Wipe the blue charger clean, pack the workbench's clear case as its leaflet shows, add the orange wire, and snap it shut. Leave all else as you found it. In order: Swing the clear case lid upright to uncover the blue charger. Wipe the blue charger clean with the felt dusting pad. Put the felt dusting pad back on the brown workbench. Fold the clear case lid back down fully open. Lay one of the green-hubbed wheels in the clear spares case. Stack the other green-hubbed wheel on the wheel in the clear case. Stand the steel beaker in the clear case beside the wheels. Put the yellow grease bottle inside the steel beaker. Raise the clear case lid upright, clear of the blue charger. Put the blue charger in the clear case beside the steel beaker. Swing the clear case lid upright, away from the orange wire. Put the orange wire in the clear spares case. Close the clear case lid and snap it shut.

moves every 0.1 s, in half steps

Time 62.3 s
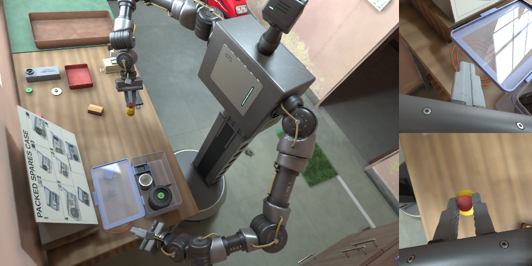C554 R484750435516588455406500466020e467660522 L502766303426557534542500591000e612709294

R536458397502520499500e450492401
R538468390500520500500e450496381
R539476387500520500500e454500365
R542480388500520500500e461498352
R540488389500520500500e472502347
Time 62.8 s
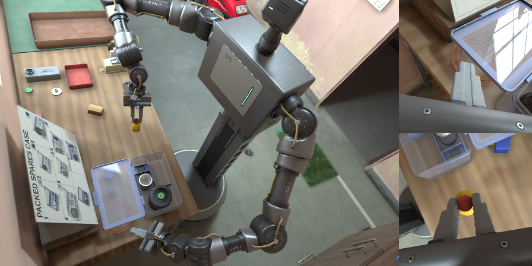C554 R493744408508589454402500483020e455659492 L502766303426557534542500591000e612709294

R540496389500520500500e486502342
R540510389500520500500e499508340
R538518390500520500500e513510345
R540526392498520501500e524516351
R541528393498520501500e538522358
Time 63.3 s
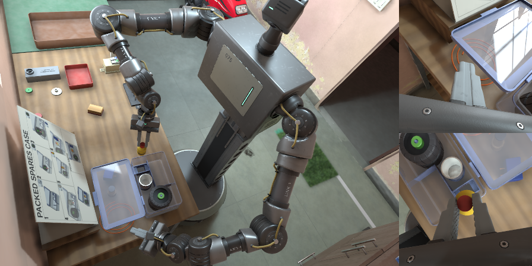C554 R502747381500588453400500499020e456661454 L502766303426557535542500591000e612709294

R540530396500520500500
R537530398500520500500
R530524416500516500500
R522518439497512500500
R510508470
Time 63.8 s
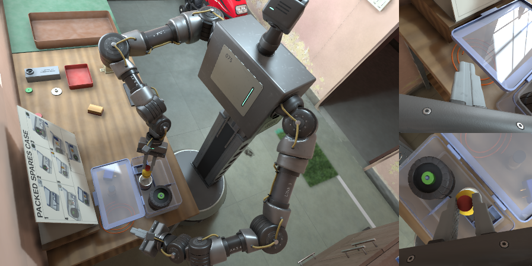C554 R510754360494588453401500513020e467667428 L502766303426557535542500591000e612709294

R503502490
R498498501500500500500
hold
hold
R502522499
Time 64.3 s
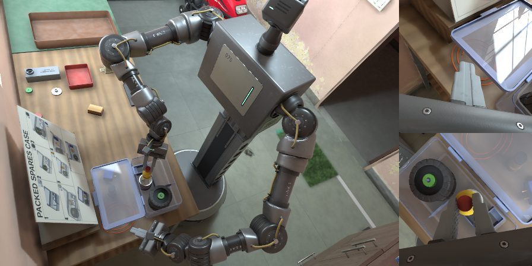C554 R510754360494588453401500513020e467667427 L502766303426557535542500591000e612709294

R503542500
R502552503
R498544501
R498534501
R500528500
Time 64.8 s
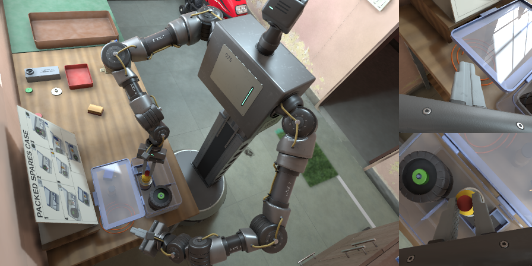C554 R510764360494588453401500513020e469676429 L502766303426557535542500591000e612709294

R500526500
R501532502e508516497
R501546502e510526500
R500556500
R500550500500500500500
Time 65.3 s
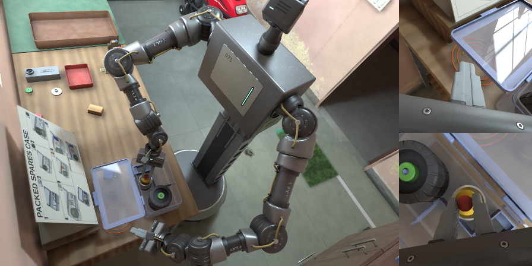C554 R510775360494588454401500513020e471682429 L502766303426557534542500591000e612709294

R500534500
R501516502
R501506502
hold
hold
R500502500500500500512
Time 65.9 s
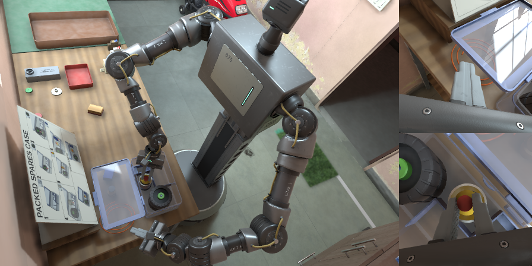C554 R510778360494588453401500513020e472685430 L502766303426557535542500591000e612709294

hold
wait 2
R500498500
hold
L494510505500502500500
L480530510500504500500
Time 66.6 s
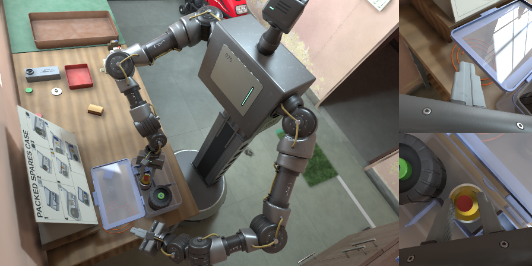C554 R510778360494588453401500513032e472685430 L502766303426557535543500590000e612709294

R500492500 L469546518500506500500
R500478500 L463554520500506500500
R496454505502502499500 L461552521
R491430519503504498500 L463546520500502500500
R479422543505516494500 L464540519
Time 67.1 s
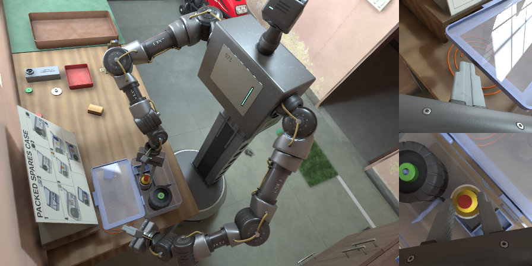C554 R510770361494589454401501514032e469680430 L493778308427557538546500589000e598712300

R465430570511532487500 L464538519
R453442591515544484500e462440543 L463534520
R448450602517548483500e459438552 L461524518
R444452603516550481500e462436563 L468498511
R438454598517550480500e466444575 L481462504
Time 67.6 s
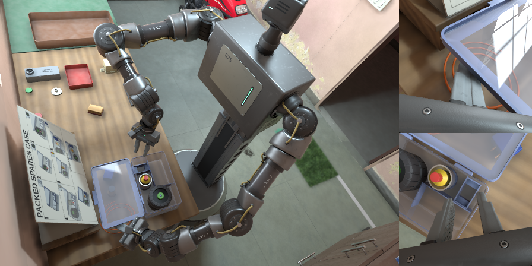C554 R499756382492594466412510546032e460666442 L485785312427557538546500589000e586713307

R430456584519554479500e472444573 L493430500
R426464562521556477500 L504418502
R421472538521558477500 L514420505
R416478517521558477500 L523424508
R414482501519558479500 L531430512e553494474
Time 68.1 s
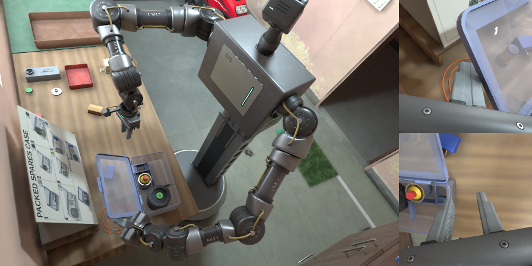C554 R481747395498599484445513583032e455655456 L486767313427557538546500589000e595710299

R417486491519558479500 L539438516e555498480
R430488472519556479500 L540448518
R447490447517552480500 L539458516
R474492417515544484500 L536470516
R502496397512536486500 L535476514
